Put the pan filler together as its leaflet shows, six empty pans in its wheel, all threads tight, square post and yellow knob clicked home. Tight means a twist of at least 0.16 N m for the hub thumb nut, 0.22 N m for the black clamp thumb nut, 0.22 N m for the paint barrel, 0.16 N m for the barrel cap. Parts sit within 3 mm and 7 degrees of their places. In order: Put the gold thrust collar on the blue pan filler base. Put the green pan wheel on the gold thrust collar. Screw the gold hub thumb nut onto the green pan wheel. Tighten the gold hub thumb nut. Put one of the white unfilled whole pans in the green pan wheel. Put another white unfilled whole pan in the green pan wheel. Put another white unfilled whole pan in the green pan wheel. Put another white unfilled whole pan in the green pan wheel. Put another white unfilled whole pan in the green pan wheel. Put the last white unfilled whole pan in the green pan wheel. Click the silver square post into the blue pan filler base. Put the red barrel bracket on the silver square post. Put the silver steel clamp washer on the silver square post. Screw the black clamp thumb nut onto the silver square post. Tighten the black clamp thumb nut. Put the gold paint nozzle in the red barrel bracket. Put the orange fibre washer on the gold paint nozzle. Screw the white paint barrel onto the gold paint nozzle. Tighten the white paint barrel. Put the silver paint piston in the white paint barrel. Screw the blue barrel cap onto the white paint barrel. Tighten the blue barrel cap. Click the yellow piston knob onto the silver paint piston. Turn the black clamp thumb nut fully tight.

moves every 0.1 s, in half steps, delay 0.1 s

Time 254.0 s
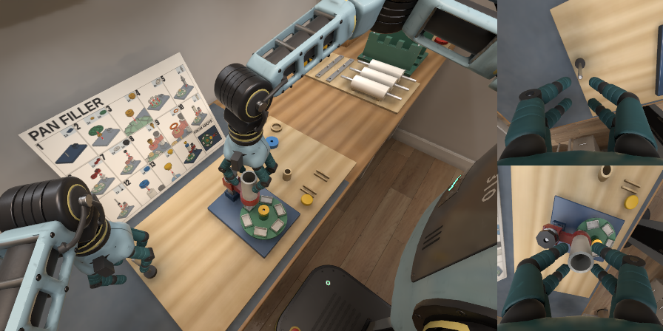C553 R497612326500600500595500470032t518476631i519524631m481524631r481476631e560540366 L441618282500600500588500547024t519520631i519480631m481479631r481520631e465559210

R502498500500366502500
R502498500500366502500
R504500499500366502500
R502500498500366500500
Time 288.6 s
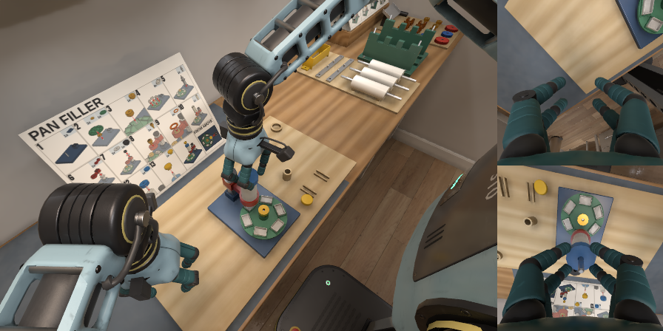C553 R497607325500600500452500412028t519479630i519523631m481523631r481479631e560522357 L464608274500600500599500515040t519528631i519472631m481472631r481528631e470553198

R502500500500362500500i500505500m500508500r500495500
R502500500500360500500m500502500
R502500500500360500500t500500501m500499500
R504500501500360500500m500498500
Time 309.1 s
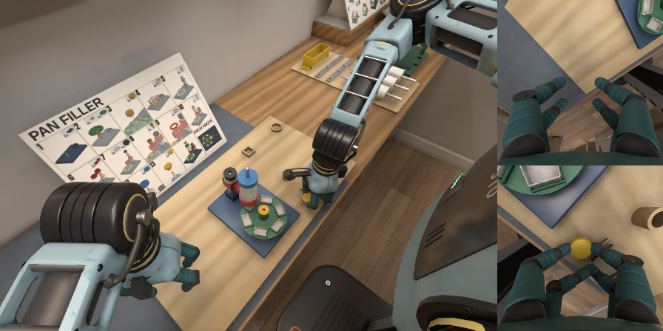C553 R539644331500600500492500600024t518481630i519521631m481516630r481509623e583554383 L464608274500600500599500515040t519528631i519472631m481472631r481528631e470554198

R498416500t500507498i500487496m500491496r500496503
R494394499500498500500t500510497i500483494m500488495r500499501
R488380498t500512496i500480492m500484493r500502499
R480376496t500515494i500477490m500482491r500507495
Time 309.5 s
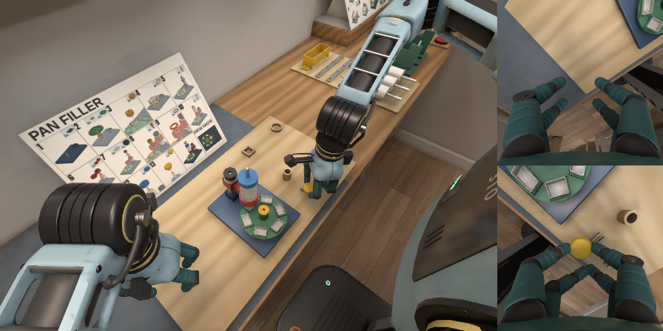C553 R538628331499600500492500600025t518481630i519522631m481516630r481506624e586546384 L464608274500600500599500515040t519528631i519472631m481472631r481528631e470554198

R469378493t500517493i500474488m500479489r500510493
R457380491t500519493i500471487m500477488r500512492
R443388490500498498500t500519492i500470486m500476487r500513492e472448478
R427398487
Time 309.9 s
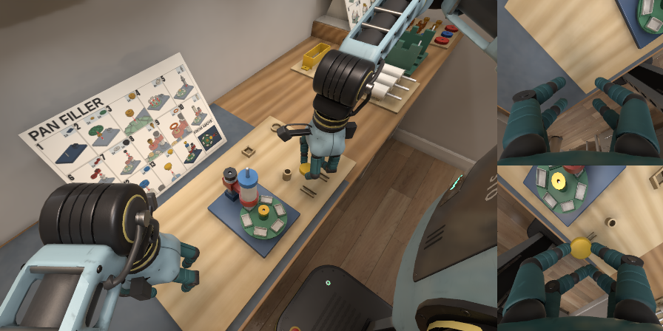C553 R532607330499600500491500600024t518481630i519521630m481514630r481506624e587537382 L464608274500600500599500515040t519528631i519472631m481472631r481528631e470554198

R412414483
R398430481500498500500
R390452479
R392472479
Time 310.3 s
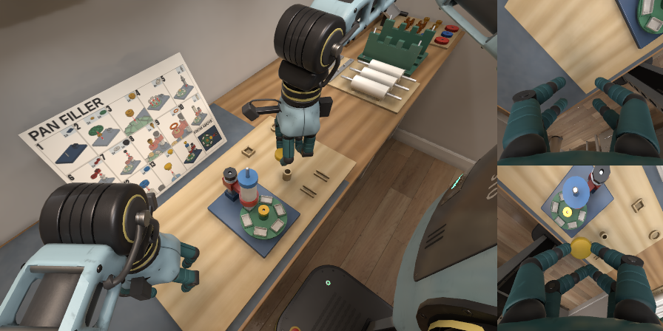C553 R516593328501600500490500599024t518481630i519521630m481514630r481506624e577530376 L464608274499600500599501515040t519528631i519472631m481472631r481528631e470554198

R416500482
R445520488500498502500
R475522495
R492514498
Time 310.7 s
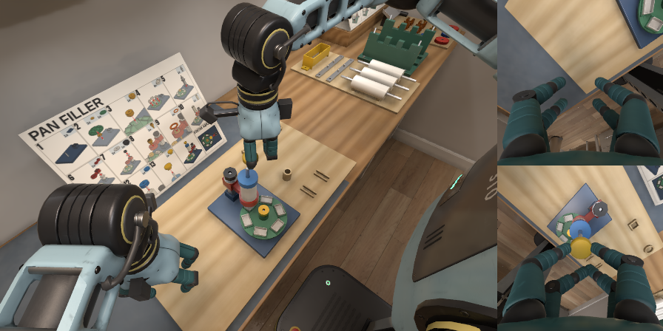C553 R502593325501600500489500599024t518481630i519521630m481514630r481506624e565531368 L464608274500600500599500515040t519528631i519472631m481472631r481528631e470554198

Rt500516494i500473488m500480489r500510494
Rt500510497i500482493m500489495r500502499
Rt500507498i500486495m500493496r500498501
hold
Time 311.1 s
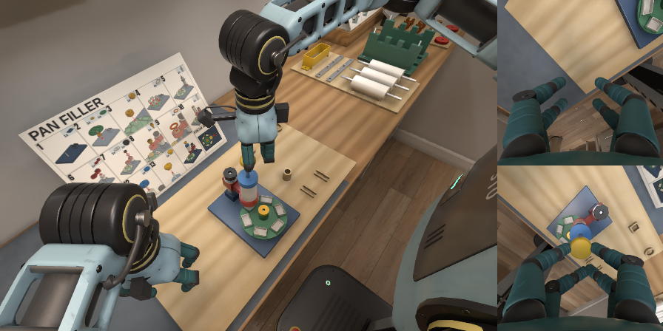C553 R501594325500600500489500599024t518481630i519521630m481515630r481506624e564532368 L464608274500600500599500515040t519528631i519472631m481472631r481528631e470554198

Rm500492497
Rr500501500
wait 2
R502500500
R500502498
R500506498
R502510498
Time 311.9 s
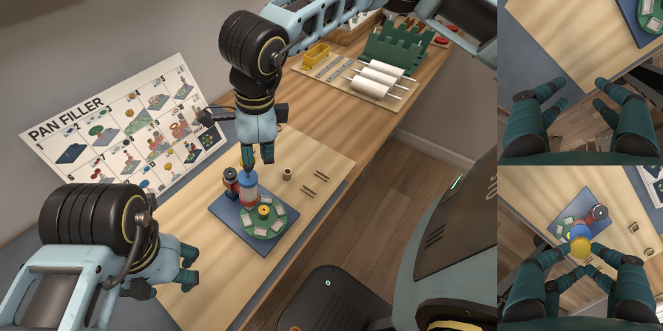C553 R501594325500600500489500599025t518480630i519521630m481514629r481502626e564532368 L464608274500600500599500515040t519528631i519472631m481472631r481528631e470554198

R504512501
R504512501
R504510501
R504508501
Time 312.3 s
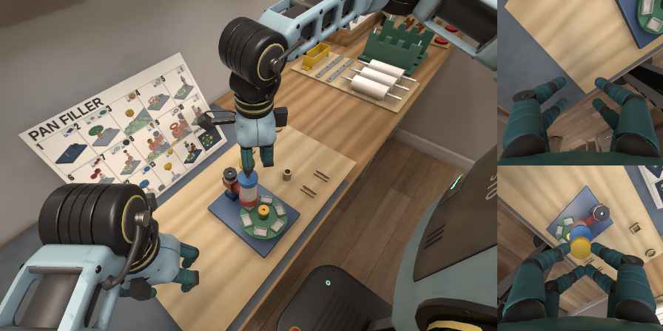C553 R501596325500600500489500599025t518480630i519521630m481514629r481502626e564533368 L464608274500600500599500515040t519528631i519472631m481472631r481528631e470554198

hold
hold
hold
hold
R502506498
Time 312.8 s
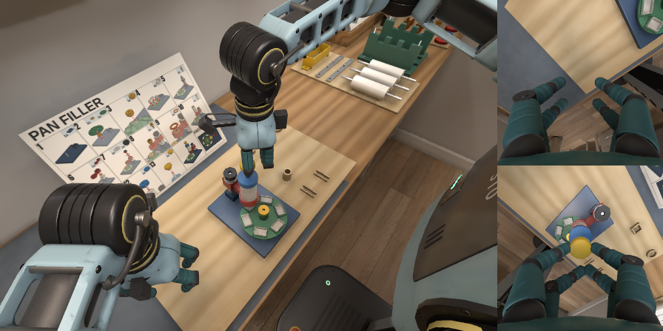C553 R501597325500600500489500599025t518480630i519521630m481514629r481502626e564534368 L464608274500600500599500515040t519528631i519472631m481472631r481528631e470554198

R502512498
R502514498
R504512501
hold
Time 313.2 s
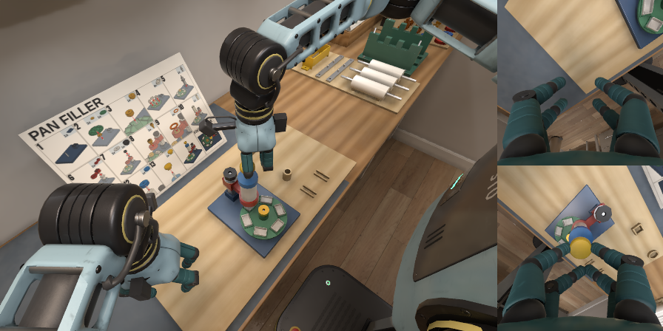C553 R501599325500600500489500599025t518480630i519521630m481514629r481502626e563534368 L464608274500600500599500515040t519528631i519472631m481472631r481528631e470554198

Rt500511497i500483494m500490496r500506497
Rt500513496i500480493m500487494r500509495
R502504500t500515495i500477491m500484493r500511494
Rt500517494i500474489m500482491r500514492
R502504500500500498500t500514495i500479492m500485493r500511493
Rt500504499i500493498m500495498r500504498
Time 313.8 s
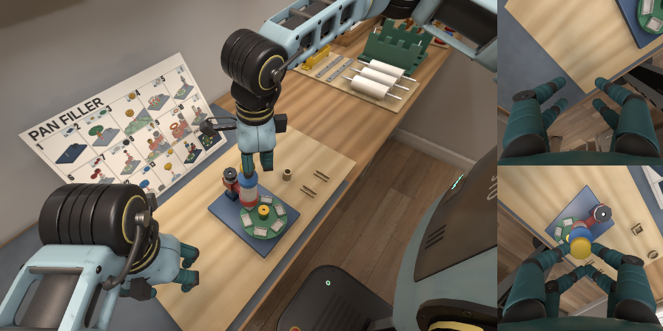C553 R501599325500600500489500599024t518481630i519521630m481513629r481503626e564535368 L464608274500600500599500515040t519528631i519472631m481472631r481528631e470554198

R504502501t500498500i500501500m500501500r500498500
Rt500496500i500503500m500503500r500496500
Rt500495500i500505500m500505500r500494500
R502498498t500491501i500510501m500510501r500477504
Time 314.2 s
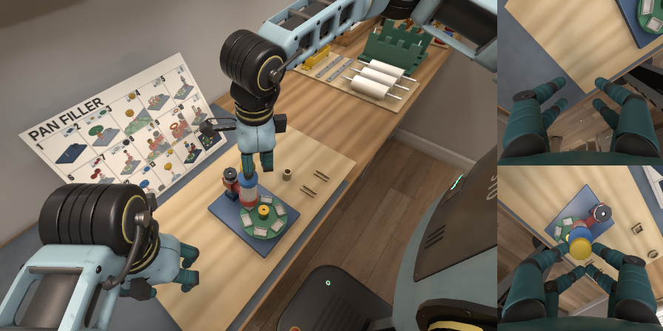C553 R501600325500600500489500599030t518478630i519524630m481516629r481500626e563535368 L464608274500600500599500515040t519528631i519472631m481472631r481528631e470554198

R504490499t500494501i500507501m500510502r500476505
R504470501500502500500t500498500i500501500m500508501r500479503
R511450506i500498500r500488502
R538448533500508500500m500503500e542472525
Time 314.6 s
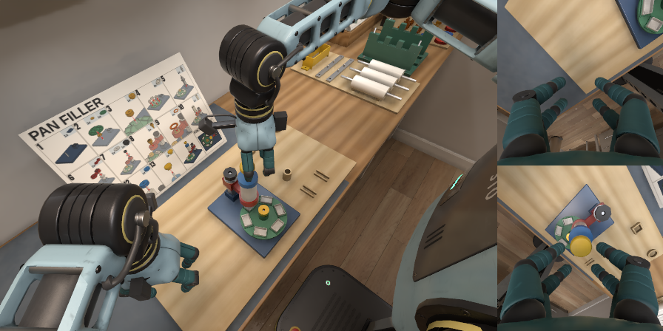C553 R501597325501600500489500599042t518472631i519530631m481526631r481477630e564534368 L464608274500600500599500515040t519528631i519472631m481472631r481528631e470554198

R569460560500512500500e574476548
R593478583500516500500r500498500e601486564
R605490594500516500500e613498565
R608500596498516498500e621506558
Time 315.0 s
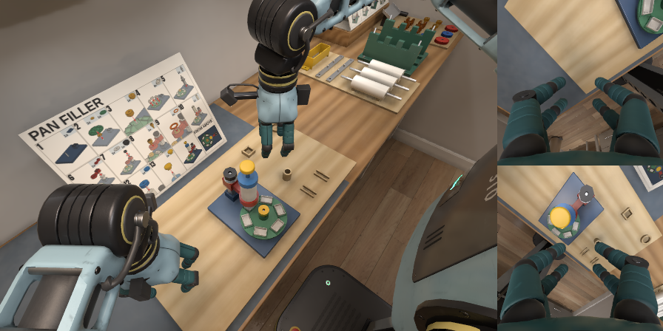C553 R512591335500600500496500600040t518472631i519528631m481528631r481473631e575530375 L464608274500600500599500515040t519528631i519472631m481472631r481528631e470554198

R607508594500516498500
R605518592500516498500
R603530591500516498500
R595550583500516498500
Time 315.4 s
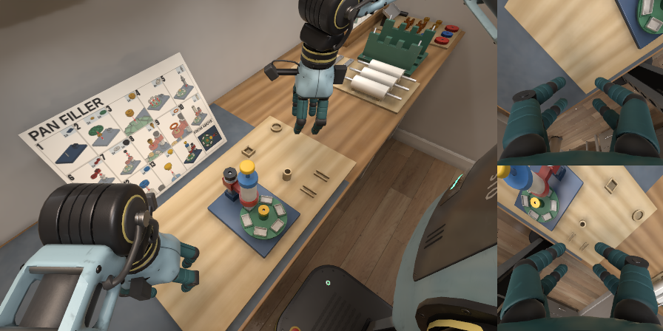C553 R530592351499600500506500600040t518472631i519528631m481528631r481472631e597532384 L464608274500600500599500515040t519528631i519472631m481472631r481528631e470554198

R583566571500516498500
R558572547500518498500
R533566527500516498500
R514544509
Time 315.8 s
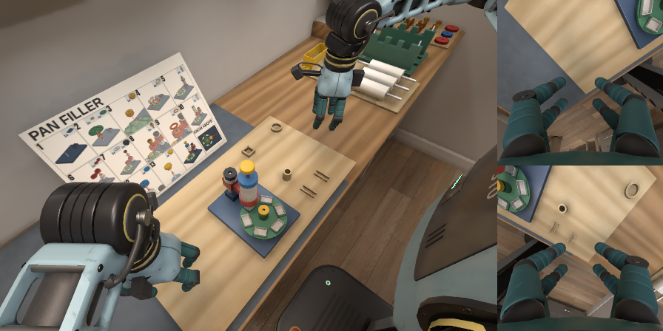C553 R543603363499600499516501599040t518472631i519528631m481528631r481472631e615540387 L464608274500600500599500515040t519528631i519472631m481472631r481528631e470554198

Re500500500
R504506499502502500500
hold
hold
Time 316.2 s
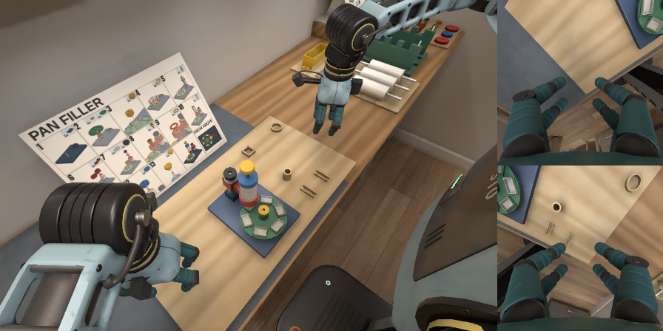C553 R544607363500600500519500598040t518472631i519528631m481528631r481472631e617541387 L464608274500600500599500515040t519528631i519472631m481472631r481528631e470554198

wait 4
R500500498
hold
hold
hold
R500472500
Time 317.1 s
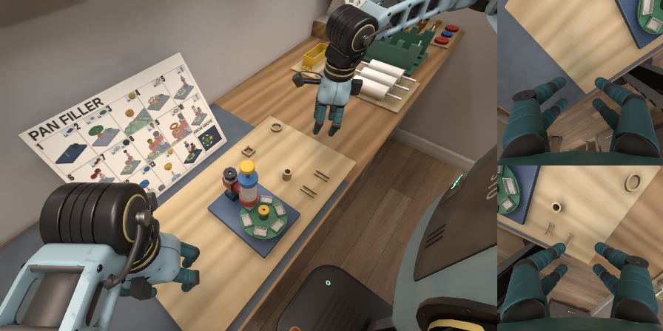C553 R544607363500600500519500598040t518472631i519528631m481528631r481472631e616541387 L464608274500600500599500515040t519528631i519472631m481472631r481528631e470554198

R500444498i500499500m500499500r500501500
R491420494498502498500t500505500i500493499m500493499r500507499
R478416487499504496500t500500501i500499500m500499500r500501500
R450440475499504494500t500506499i500491498m500491498r500510498
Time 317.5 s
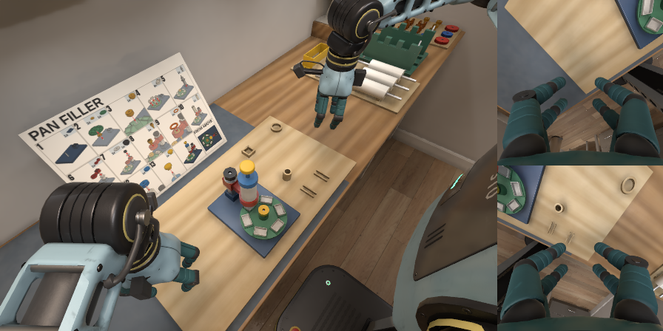C553 R544600363500600500520500598037t518473631i519527631m481526631r481474631e617539386 L464608274500600500599501515040t519528631i519472631m481472631r481528631e470554198

R424468464499506494500t500499500i500501501m500502501r500499501
R407492454497506493500i500502501e384474486
R402498451497506495500m500504501e384478478
R404500449499506496500
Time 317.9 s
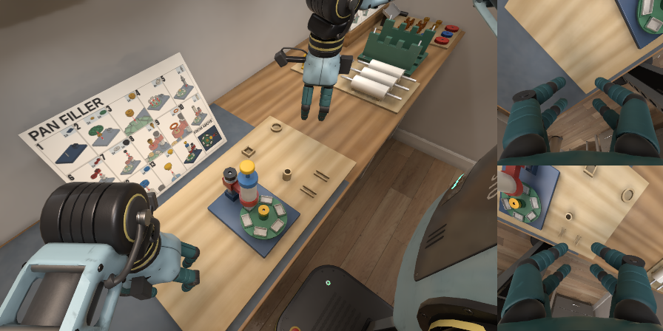C553 R532592358504600499523500597033t518475631i519524631m481524631r481477631e602534385 L464608274499600500599501515040t519528631i519472631m481472631r481528631e470554198

R404500451498506498500
R404500451498506498500
R404502451498506498500
R404502451498506498500
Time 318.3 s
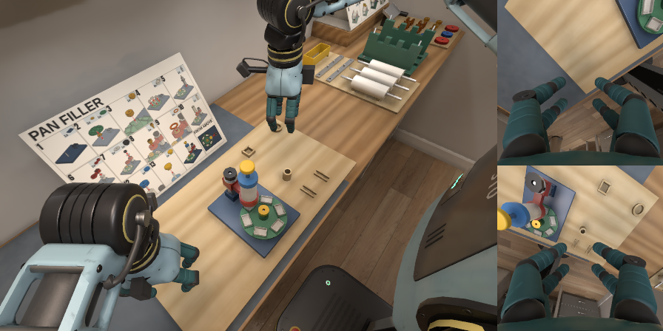C553 R515592350508600498526500596036t518474631i519526631m481526631r481475631e582532379 L464608274499600500599501515040t519528631i519472631m481472631r481528631e470553198

R402500451498506498500
R402500453498506498500
R407504454501506496500
R422526461500506498500
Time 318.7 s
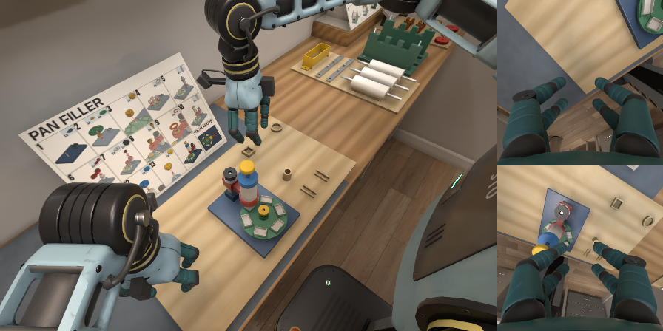C553 R497592342511599496530500595036t518474631i519526631m481526631r481475631e564534368 L464608274499600500599501515040t519528631i519472631m481472631r481528631e470553198

R441552469500506498500
R465580482
R485594493
R498592500
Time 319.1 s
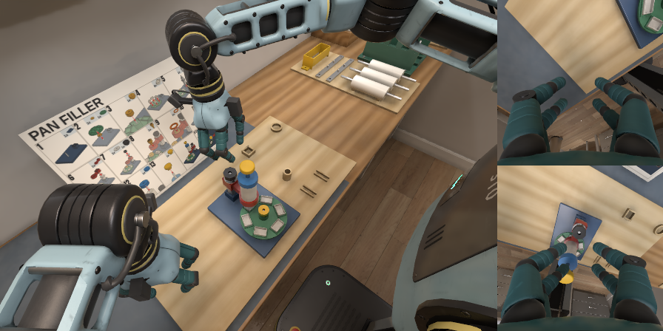C553 R485599335514599495533500594036t518474631i519526631m481526631r481475631e552540357 L464608274500600500599500515040t519528631i519472631m481472631r481528631e470553198

R504576503
R504548501
R504522501
hold
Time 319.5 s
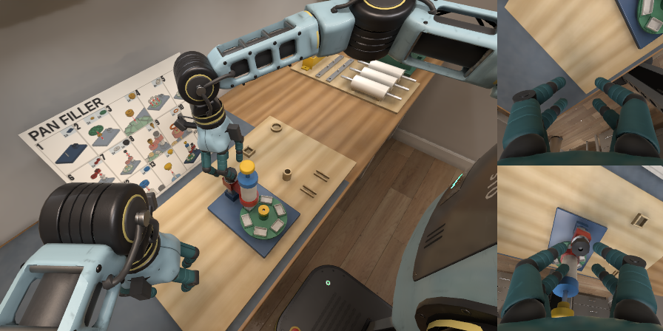C553 R485613335513599495533500594036t518474631i519526631m481526631r481475631e551547356 L464608274500600500599500515040t519528631i519472631m481472631r481528631e470553198

hold
hold
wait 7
R506498501
hold
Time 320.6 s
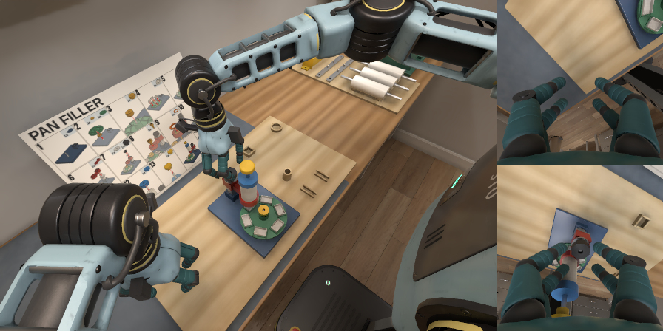C553 R485614336513599496533500594036t518474631i519526631m481526631r481475631e551547357 L464608274500600500599500515040t519528631i519472631m481472631r481528631e470553198

hold
hold
R504502501500504500500
R504508501500508500500
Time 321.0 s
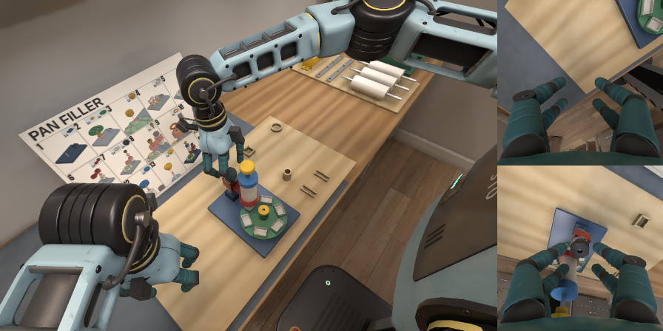C553 R485614336513599496533500594036t518474631i519526631m481526631r481475631e552547357 L464608274500600500599500515040t519528631i519472631m481472631r481528631e470553198

R506516501
R504524501
R504528501
R504528501
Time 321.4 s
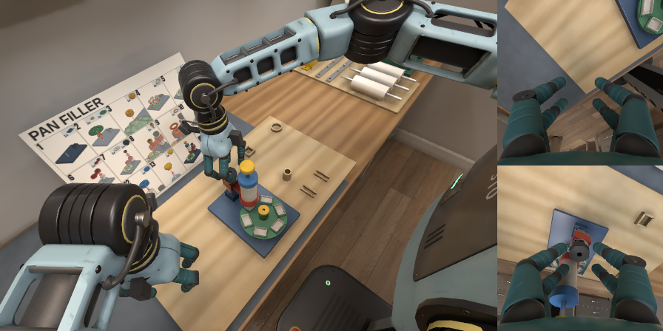C553 R485617336513599495537500593036t518474631i519526631m481526631r481475631e552548357 L464608274500600500599500515040t519528631i519472631m481472631r481528631e470553198

R504520501
hold
hold
Rt500505500i500495500m500495500r500506500
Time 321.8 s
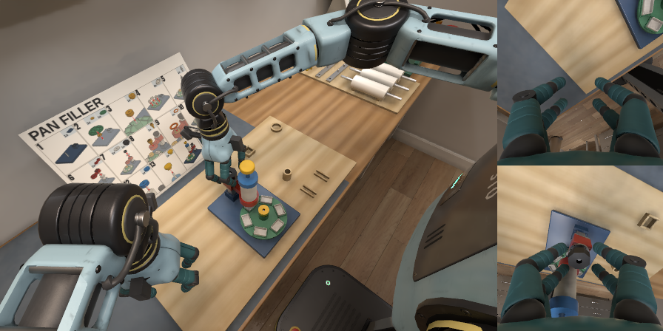C553 R485621336513599495537500593036t518474631i519526631m481526631r481475631e551550357 L464608274500600500599500515040t519528631i519472631m481472631r481528631e470553198

hold
Rt500505500i500494500m500495500r500506500
Rt500505500i500494500m500495500r500506500
Rt500505500i500495500m500495500r500506500
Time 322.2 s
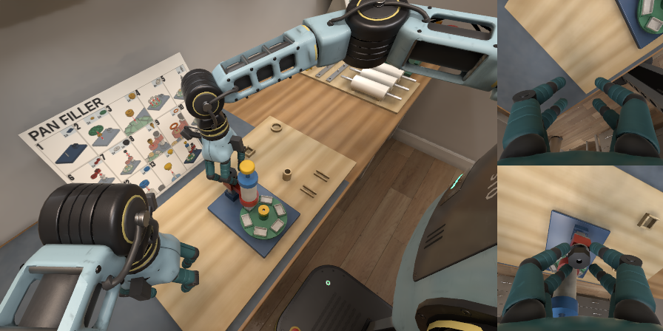C553 R485620336513599495536500593025t518479631i519520631m481521631r481481631e551550357 L464608274500600500599500515040t519528631i519472631m481472631r481528631e470553198

Rt500505500i500494500m500495500r500506500
Rt500505500i500494500m500495500r500506500
Rt500505500i500494500m500495500r500506500
Rt500499500i500494500m500495500r500501499
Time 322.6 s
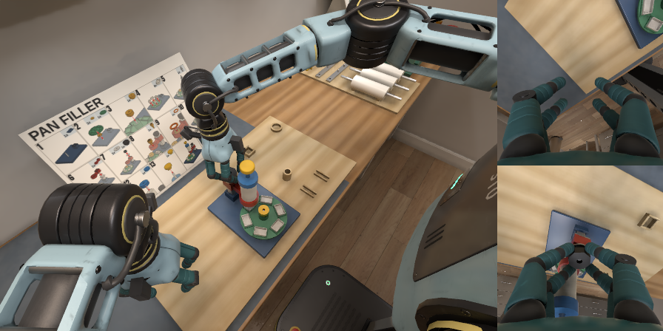C553 R485620336513599495536500593013t518485631i519514631m481515631r481486632e551550357 L464608274500600500599500515040t519528631i519472631m481472631r481528631e470553198

R504500501t500499500i500499500m500495500
Rt500501500i500498499m500499500r500503499
Rt500509497i500489495m500492496r500514495
Rt500515494i500480491m500484492r500523490
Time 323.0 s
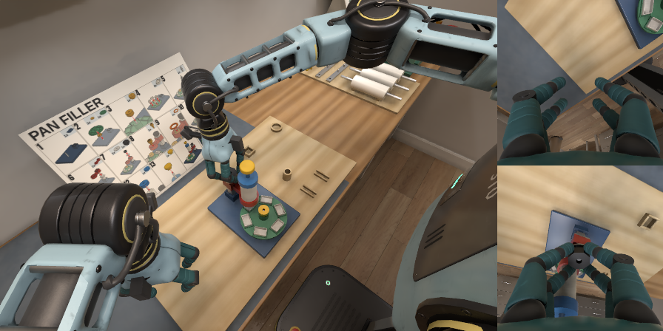C553 R485620336513599495537500593013t518484631i519513632m481512631r481485632e551550357 L464608274500600500599500515040t519528631i519472631m481472631r481528631e470553198

Rt500516493i500477489m500480490r500525488
Ri500477488m500480490
hold
hold
hold
